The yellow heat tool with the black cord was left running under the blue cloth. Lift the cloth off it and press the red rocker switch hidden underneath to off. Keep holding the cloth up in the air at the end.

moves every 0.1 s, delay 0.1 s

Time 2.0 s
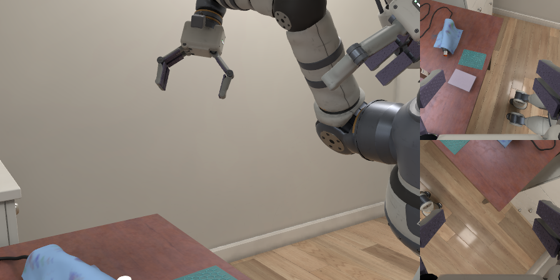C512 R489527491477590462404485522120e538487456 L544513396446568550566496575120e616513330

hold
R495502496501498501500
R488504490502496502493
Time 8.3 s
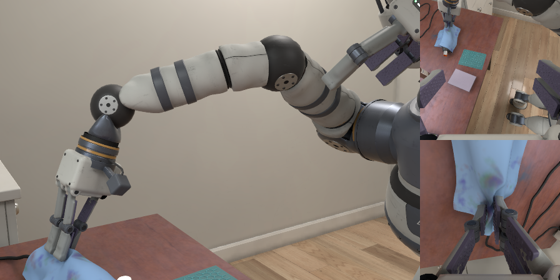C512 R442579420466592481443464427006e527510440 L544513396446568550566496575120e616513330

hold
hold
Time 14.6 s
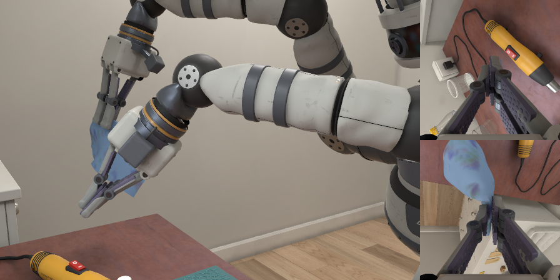C512 R452536464464593492440471425005e538490452 L456558407432573509572569489000e559527380

L484535501494503504500
L490524501
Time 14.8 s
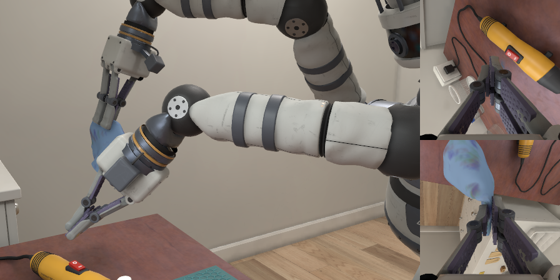C512 R452536464464593492440471425005e538490452 L451567407430571507569570481000e557532385

L495512500
hold
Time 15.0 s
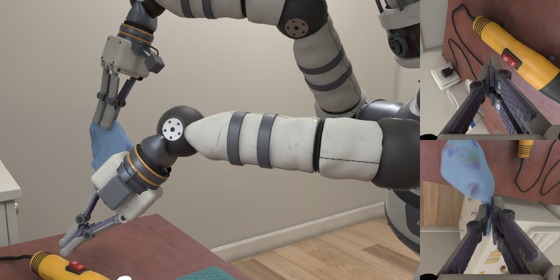C512 R452536464464593492440471425005e538490452 L449573408429570506567571479000e556537388

L499501500
hold
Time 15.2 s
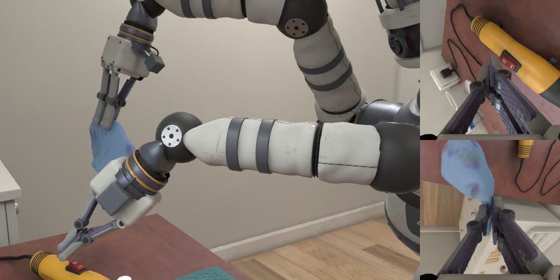C512 R452536464464593492440471425005e538490452 L449573408428570506567571479000e556537388

hold
hold
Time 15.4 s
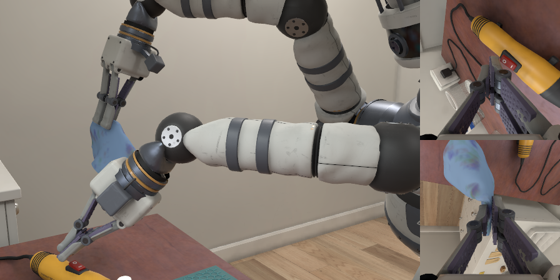C512 R452536464464593492440471425005e538490452 L449573408428570506567571479000e556537388

L500501499
L499503499
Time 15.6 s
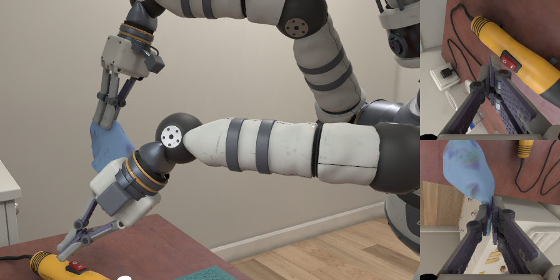C512 R452536464464593492440471425005e538490452 L449573408428570506567571479000e556537388

L498505499
L499506500
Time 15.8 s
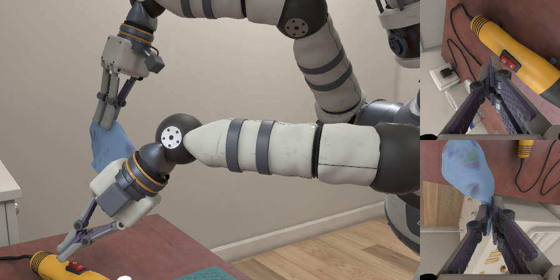C512 R452536464464593492440471425005e538490452 L449574407428570506567571479000e555538389

L500506500
L500506500
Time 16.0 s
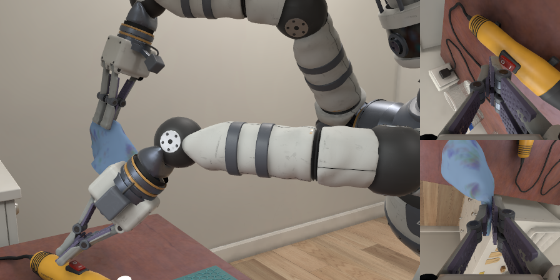C512 R452536464464593492440471425005e538490452 L448575407428570506567571479000e555538389

L500506500
L500507500
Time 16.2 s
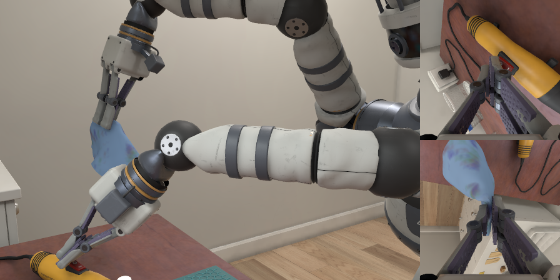C512 R452536464464593492440471425005e538490452 L448576407428569506567571479000e555539388

L500508500
L500500500
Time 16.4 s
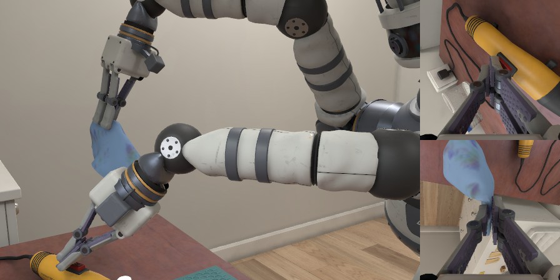C512 R452536464464593492440471425005e538490452 L448577407428569506567571479000e555539388

hold
hold
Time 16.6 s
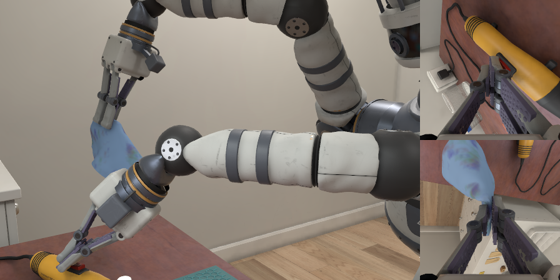C512 R452536464464593492440471425005e538490452 L448577407428569506567571479000e555539388

hold
hold
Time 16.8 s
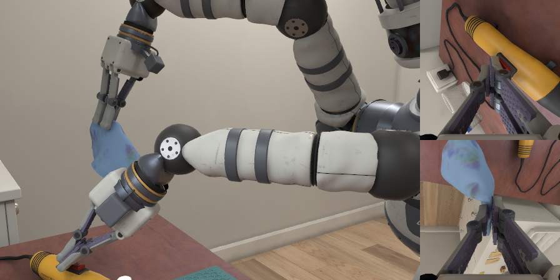C512 R452536464464593492440471425005e538490452 L448577407428569506567571479000e555539388

hold
hold
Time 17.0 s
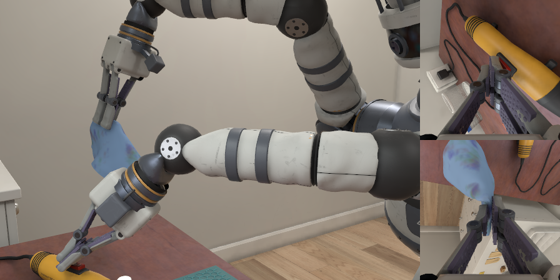C512 R452536464464593492440471425005e538490452 L448577407428569506567571479000e555539388

L502491500
L506480499499500500523
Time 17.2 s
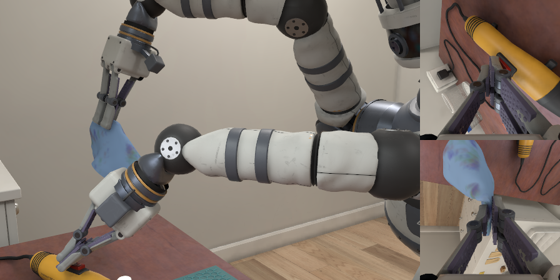C512 R452536464464593492440471425005e538490452 L448577407428570506567571479000e555539388

L513466497499500497500
L521460496499500493540
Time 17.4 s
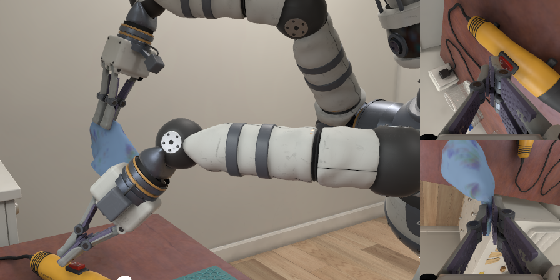C512 R452536464464593492440471425005e538490452 L450572407428570505567571478000e556534385

L530458495499500488540
L536462494499500485540
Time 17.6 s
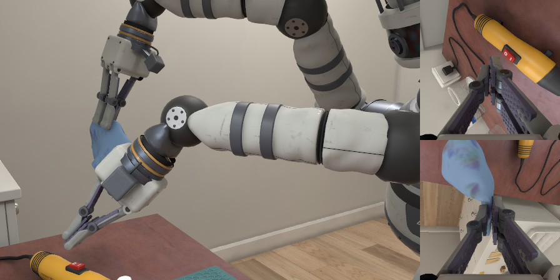C512 R452536464464593492440471425005e538490452 L453566407431572505570568478007e557531384

L541468492499499483540
L545473490499499483540
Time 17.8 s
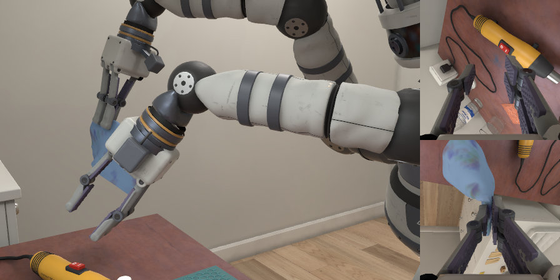C512 R452536464464593492440471425005e538490452 L461557405440580504577560478051e559523381

L546477490498500483540
L542481491499500485538
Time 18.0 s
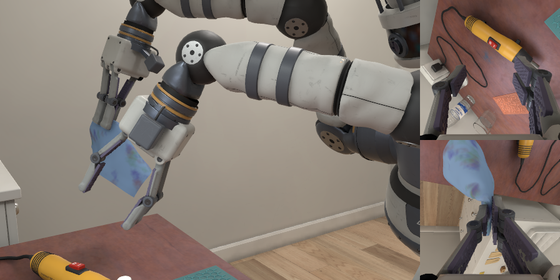C512 R452536464464593492440471425005e538490452 L468553403446584503582553478082e561520379

L533486493499500488500
L523490495499500491500
